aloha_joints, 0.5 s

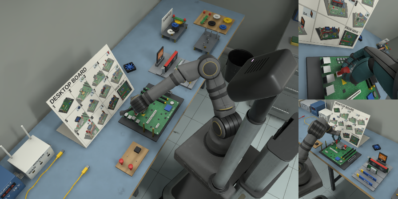R joints -161 -38 -110 112 -79 73 118, 446 189 75, 0 1 -100, 84 -55 0, 11, tips 6 26 103, 20 47 104, 4 53 105. Torso joints 524. Base. Camera -167 650 1157, 45 -41 -79, -67 -74 0
[-2.816, -0.656, -1.927, 1.953, -1.376, 1.279, 2.060, 0.14, 0.006, 0.026, 0.103, 0.020, 0.047, 0.104, 0.004, 0.053, 0.105, 0.524, 0.000, 0.000, 0.000]

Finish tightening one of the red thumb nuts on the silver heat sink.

[-2.861, -1.025, -1.742, 1.779, -1.520, 1.768, 2.346, 0.00, 0.019, 0.052, 0.092, 0.018, 0.036, 0.100, 0.004, 0.037, 0.097, 0.524, 0.000, 0.000, 0.000]
